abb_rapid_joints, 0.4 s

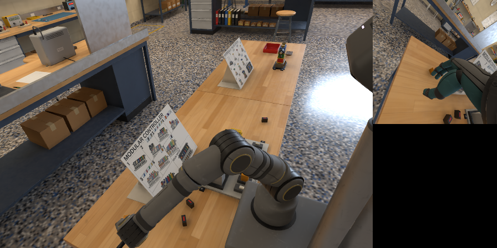R joints -46 36 1 90 -47 53 104, 467 291 151, 0 1 -100, 88 -48 -1, 37, tips 13 14 104, 18 64 105, 4 64 105. Torso joints 583. Base. Camera 80 533 889, 38 -71 -60, -90 -43 -7
MoveAbsJ [-46.2,35.8,0.8,90.5,-46.6,53.3,104.1], vmax, fine, tool0;
g_MoveTo 37.4;
Set_thumb [12.7,14.0,104.3];
Set_index [17.9,64.1,105.3];
Set_middle [3.5,63.9,104.7];
Set_torso [582.6];
Set_base [0.0,0.0,0.0];

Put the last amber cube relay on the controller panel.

MoveAbsJ [-44.2,39.1,-0.6,87.1,-45.2,54.4,105.3], vmax, fine, tool0;
g_MoveTo 38.0;
Set_thumb [12.9,14.2,104.4];
Set_index [17.9,63.3,105.3];
Set_middle [3.6,63.5,104.6];
